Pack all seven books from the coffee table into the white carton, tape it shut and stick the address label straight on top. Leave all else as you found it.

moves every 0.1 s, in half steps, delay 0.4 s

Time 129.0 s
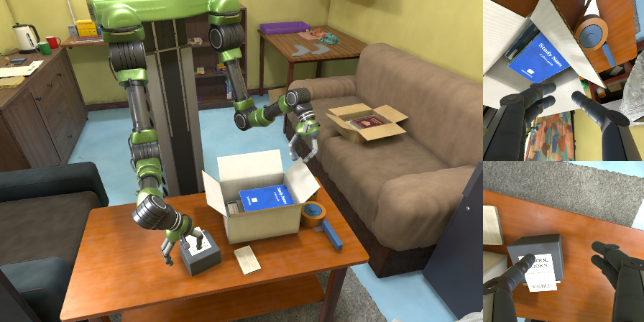C535 R455705408499600500414499448086t500447646i512550647m488550647e413658481 L558668489475587456587500450024t500521645i512480647m488481647e507669575

R496502499 B500500500
R506506500
R521512503
R538522504
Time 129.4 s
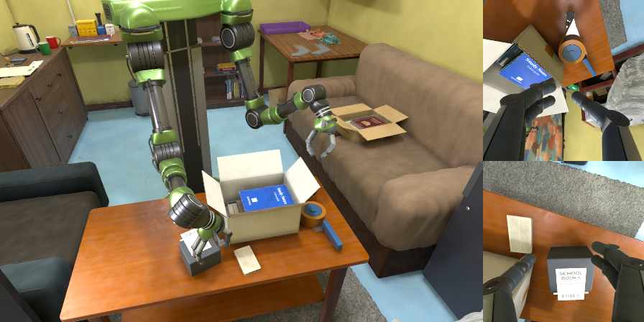C535 R474705409499600500417499444086t500447646i512550647m488550647e428659480 L573668496477586455589500455024t500521645i512480647m488481647e518669579

R552530507500498500500
R564538508
R572544508499498498500
R575544509499498498500
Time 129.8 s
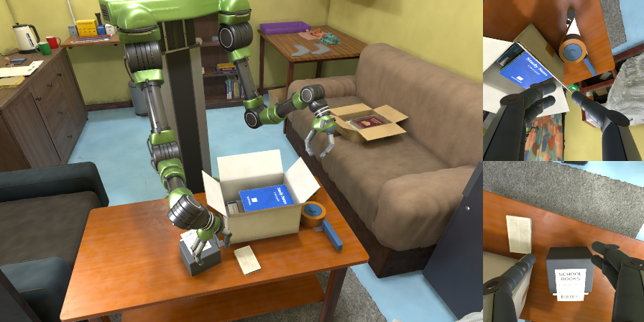C535 R474706409500600500417500444086t500447646i512550647m488550647e429658480 L573668495478587455589500455024t500521645i512480647m488481647e518669579

R569540509499498498500
R552530507
R535522505
R519512503
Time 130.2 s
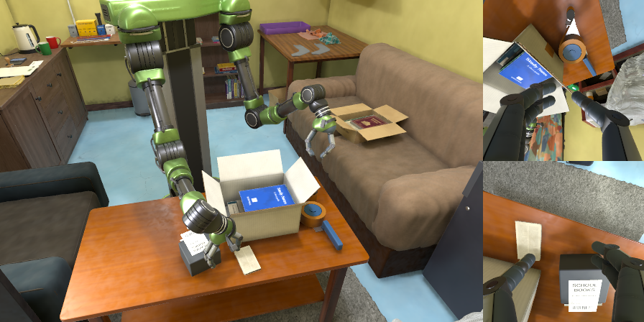C535 R484712410500600500418500443086t500447646i512550647m488550647e434656478 L573667496478587455589500455024t500521645i512480647m488481647e518669579

hold
hold
hold
R498500501500498500500
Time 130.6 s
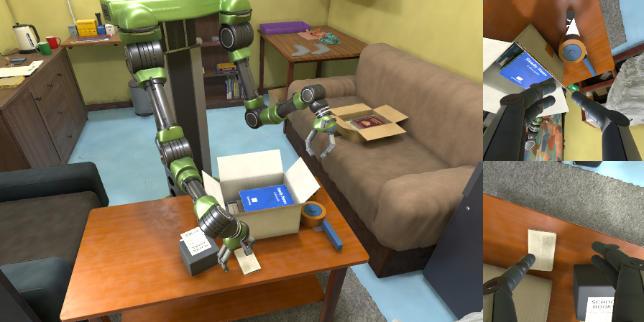C535 R494717411500600500418500443086t500447646i512550647m488550647e439653476 L573668495478587455589500455024t500521645i512480647m488481647e518669579

hold
hold
hold
R506506507500502500500i500501500m500501500
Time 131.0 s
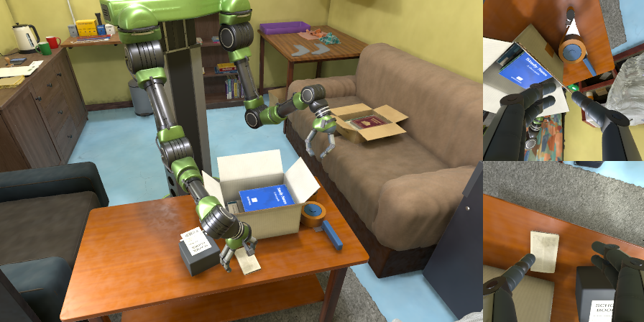C535 R495718411500600500418500442086t500447646i512550647m488550647e439652476 L573668496478587455589500455024t500521645i512480647m488481647e518669579

R514514513
R527526522500502500500
R535536530500502500500
R538542533500504500500
R536544534
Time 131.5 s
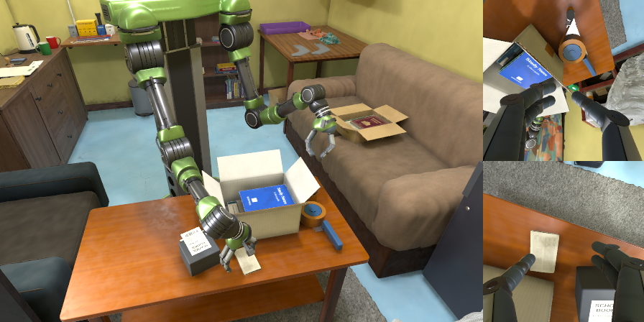C535 R496718411500600500418500442086t500447646i512551647m488550647e439652476 L573668496478587455589500455024t500521645i512480647m488481647e518669579

R524546529
R514548523
R504546515
R499544511
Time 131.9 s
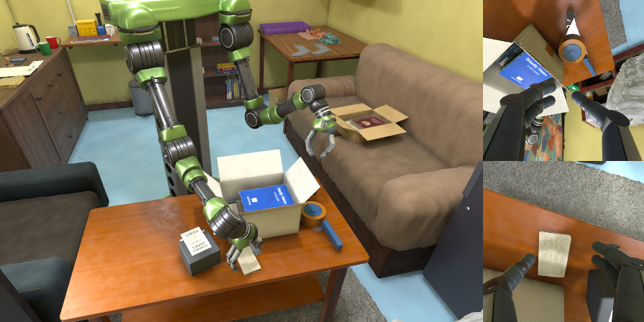C535 R501724416500600501417500444086t500447646i512551647m488551647e442653478 L573668496478587455589500455024t500521645i512480647m488481647e518669579

R498536507
R499528504
R501516502
hold
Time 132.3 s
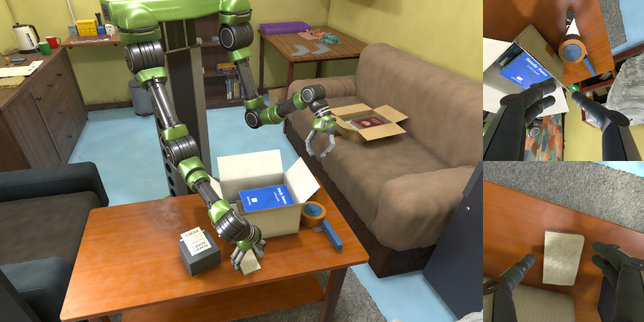C535 R504732419500600501417500444086t500447646i512551647m488551647e443653479 L573668496478587455589500455024t500521645i512480647m488481647e518669579

hold
R498506501t500504500i500496500m500497500
Rt500511500i500488500m500489500
Rt500511500m500489500
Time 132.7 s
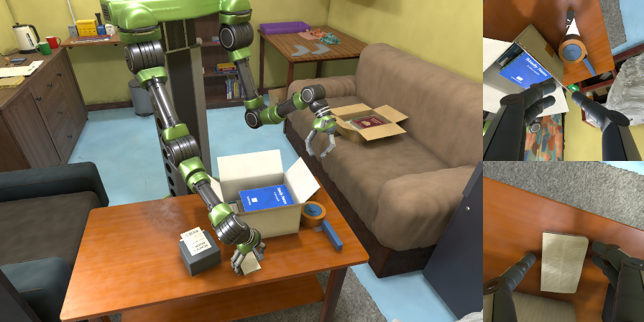C535 R504736420500600500417500444086t500447646i512551647m488551647e444652478 L573668496478587455589500455024t500521645i512480647m488481647e518669579

Rt500505500i500490500m500488500
Rt500505500i500495500m500495500
Rt500500499i500500499m500495500
Rt500506500i500495500
Rt500518497i500485498m500486498
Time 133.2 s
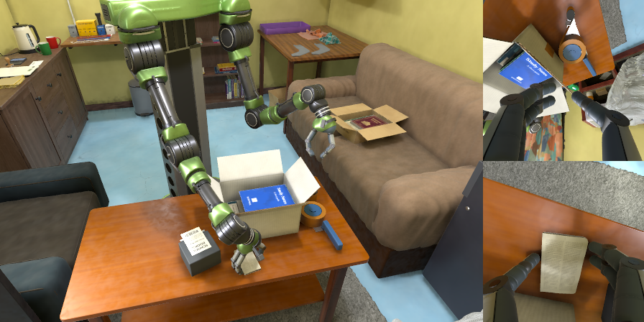C535 R504736420500600500417500444072t500456646i512544647m488546647e444651477 L573668496478587455589500455024t500521645i512480647m488481647e518669579

Rt500529493i500476496m500477496
Rt500529492i500474495m500479496
Rt500525494i500476496m500482497
Rt500517497i500481498m500486498
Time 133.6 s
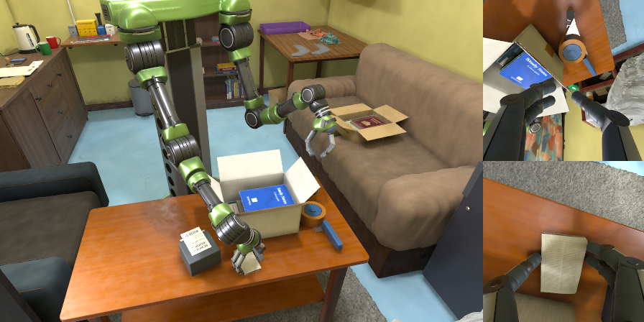C535 R504736420500600500417500444067t500458645i512542646m488542647e444651477 L573668496478587455589500455024t500521645i512480647m488481647e518669579

Rt500507500i500490500m500493500
R497512505500500500500t500503500i500494500m500498500 L500502500
Rt500501501i500497501m500500501
Rt500499501i500499501m500501501
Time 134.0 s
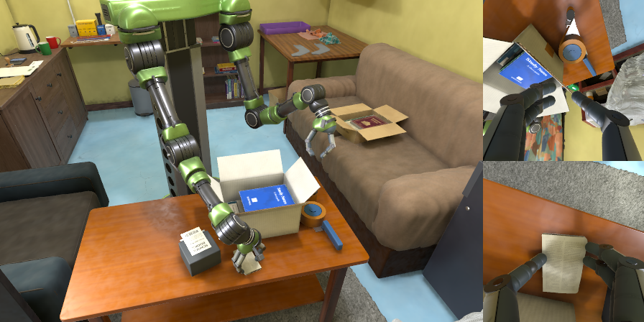C535 R504735419501600500417501444050t500468643i512537645m488534645e444651477 L573667496478587455589500455024t500521645i512480647m488481647e518669579

Rt500497501i500500501m500503501
Rt500496501
Rt500495501i500501500m500504501
Rt500494501
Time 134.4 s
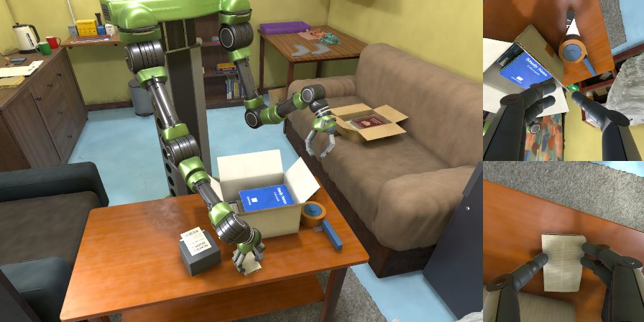C535 R504735419500600499417500444049t500468644i512535646m488533645e444652478 L573668496478587455589500455024t500521645i512480647m488481647e518669579

Rm500504501
Ri500502501
R497514505t500494501m500502500
hold
Ri500503501
R497510505t500493501i500504501m500502500
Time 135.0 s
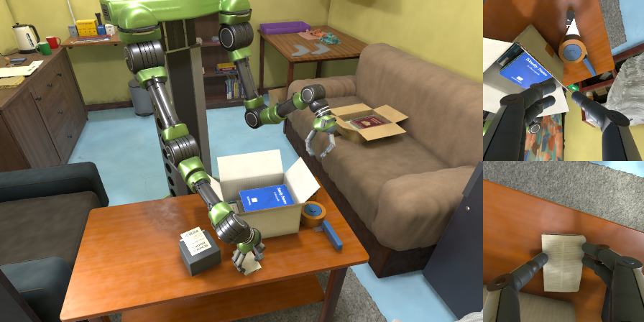C535 R504735419501600499417500444051t500468644i512535646m488536646e444652478 L573667496478587455589500455024t500521645i512480647m488481647e518669579

R497504505t500488501i500508501m500506500
R497498505502502501500t500484501i500513501m500510500
R497494505501504502500t500485501i500512500m500510500
R502490499501508502500i500508500m500507500
R509494494499514502500
R512502491499514502500t500499500
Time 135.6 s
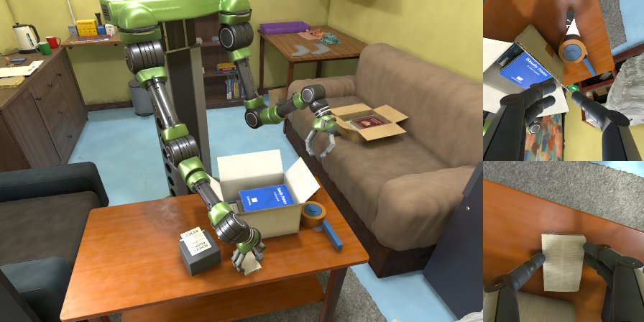C535 R504735420500600500417500444064t500460645i512540647m488541647e444652478 L573668496478587455589500455024t500521645i512480647m488481647e518669579

R509508494
R503514497
R499518498
R500516500
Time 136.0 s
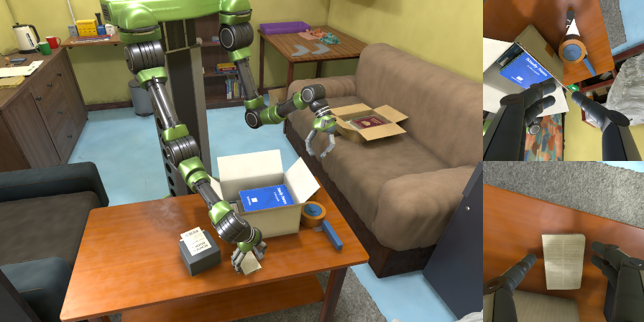C535 R505734419499600500414499449084t500449646i512550647m488549647e444653479 L573667496478587455589500455024t500521645i512480647m488481647e518669579

hold
hold
R498508501
hold
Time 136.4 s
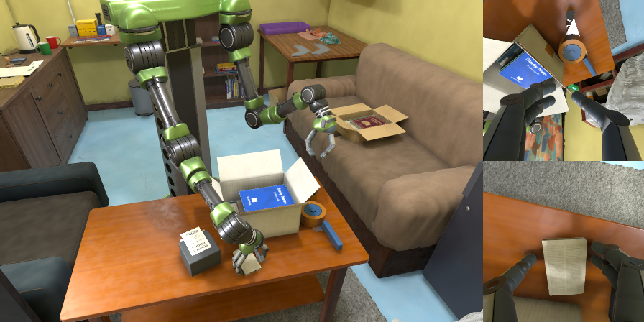C535 R505736419499600500413499451084t500449646i512550647m488550647e445651478 L573667496478587455589500455024t500521645i512480647m488481647e518669579

Rt500508500i500492500m500492500
Rt500502500i500499500m500499500
Rt500506500i500496500m500496500
Rt500509500i500494500m500494500
hold
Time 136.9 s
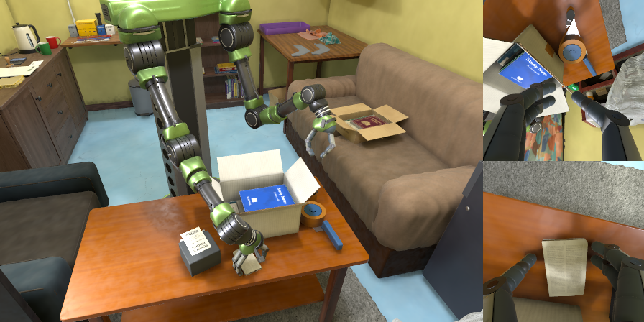C535 R505736419499600500413499451083t500449646i512550647m488550647e445651477 L573667496478587455589500455024t500521645i512480647m488481647e518669579

Rt500509500i500493500m500493500
Rt500509500i500493500m500493500
Rt500509500i500493500m500493500
Rt500509499i500493499m500493499
Rt500509499i500494499
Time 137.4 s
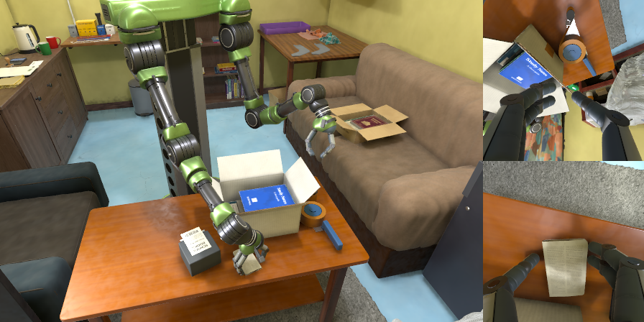C535 R506736418499600500413499451072t500455645i512544647m488543647e445651477 L573667496478587455589500455024t500521645i512480647m488481647e518669579

hold
Rt500506500i500496500m500496500
Rt500504500i500497500m500497500
Ri500498500m500498500
Rt500503500i500499500m500499500
hold
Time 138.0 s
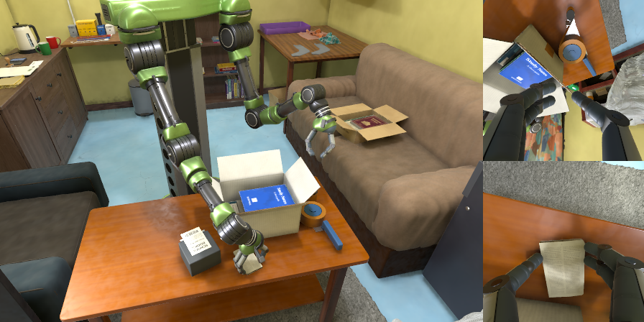C535 R506736418499600500413499451062t500459645i512539646m488538646e445651477 L573667496478587455589500455024t500521645i512480647m488481647e518669579

Rt500502500
R496508493498502501500t500503500m500498500
R495506481498504501500t500504500i500498500
R493506465496508499500
R490506455494508500500t500505500i500497500m500497500
R485504450491510498500
R480504449489510499500
R480504456489510499500
R484504463489508499500
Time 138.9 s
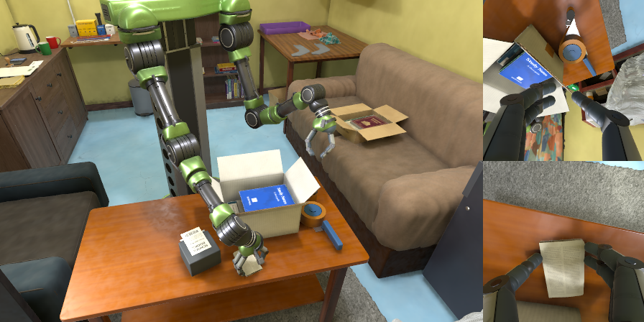C535 R505736416500600499412499453063t500459645i512539646m488539646e446649475 L573667496478587455589500455024t500521645i512480647m488481647e518669579

Ri500498500m500498500
Rt500504500i500499500
R497506497498502501500
hold
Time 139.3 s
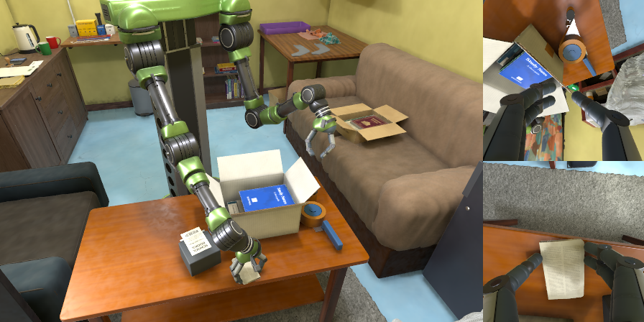C535 R503736408501600494409498458062t500459645i512539646m488538646e445645471 L573667496478587455589500455024t500521645i512480647m488481647e518669579

R498506499
hold
hold
R496504493496502501500
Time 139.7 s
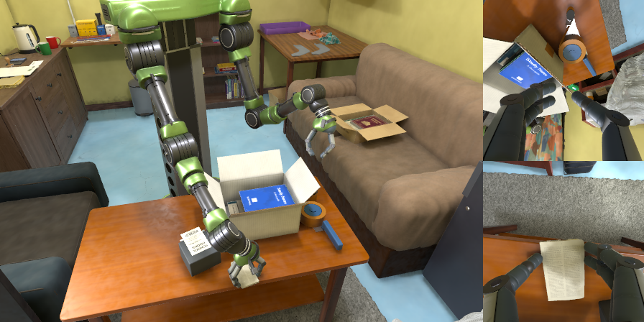C535 R502736405502600492408498460062t500459645i512539646m488539646e445645470 L573667496478587455589500455024t500521645i512480647m488481647e518669579

R493504483494504500500
R491504475489504499500
R490502472489504499500
R490502472487504499500
R489502474489506499500
R493502481t500503500m500498500
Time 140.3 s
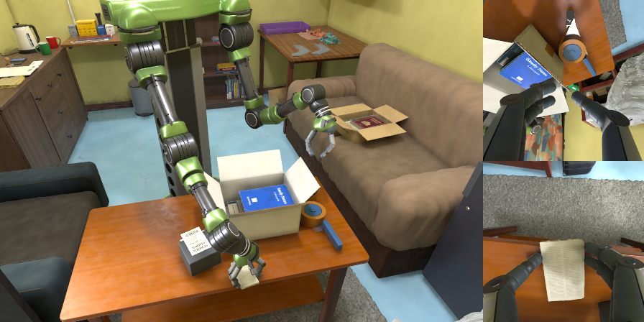C535 R502736404502600490408498461062t500459645i512539646m488539646e444645470 L573668496478587455589500455024t500521645i512480647m488481647e518669579

Rt500502500
hold
Rt500501500m500499500
hold
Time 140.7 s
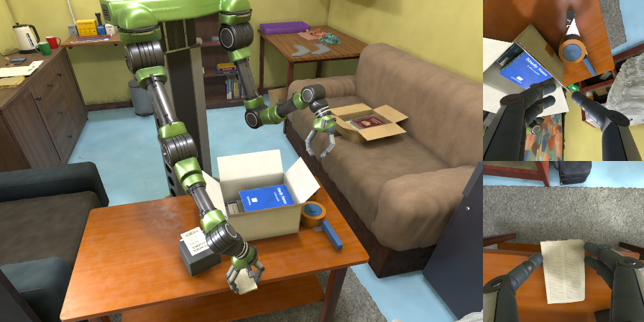C535 R500735399502599484407496463062t500460645i512539646m488539646e443646470 L573668496478587455589500455024t500521645i512480647m488481647e518669579

hold
Rm500499500
Rt500501500m500499500
Rt500498500i500502500m500501500
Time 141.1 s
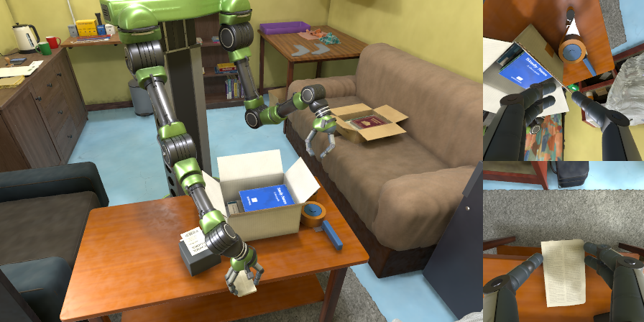C535 R500736397502598483407496465062t500460645i512538646m488539647e443645470 L573667496478587455589500455024t500521645i512480647m488481647e518669579

Rt500497500i500503500m500503500
Rt500495500i500505500m500504500
Rt500494500i500507500m500505500
Rt500496500i500505500m500504500
hold
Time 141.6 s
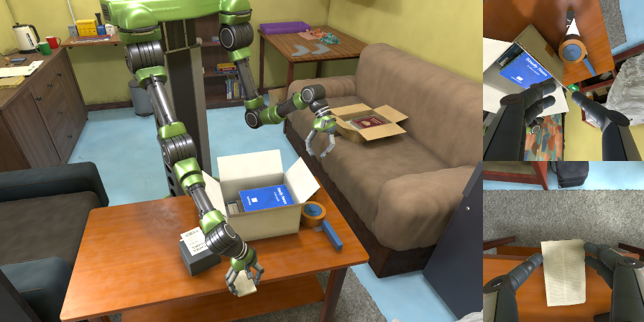C535 R500736397502598483407496465063t500459645i512538646m488540647e443646470 L573667496478587455589500455024t500521645i512480647m488481647e518669579

hold
hold
R500502500
hold
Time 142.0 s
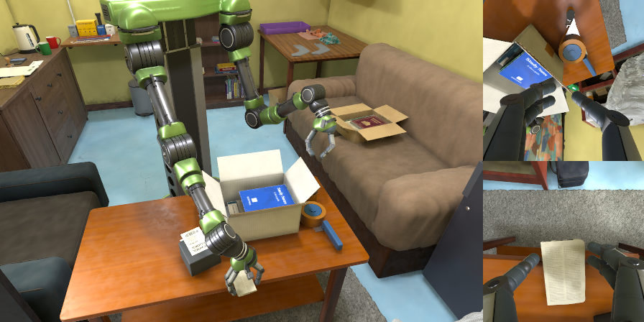C535 R500736397502598483407496465074t500454645i512545647m488545647e443646470 L573668496478587455589500455024t500521645i512480647m488481647e518669579

R499504498
R500506500
R498510501
R499510502
R500508500
R500506500
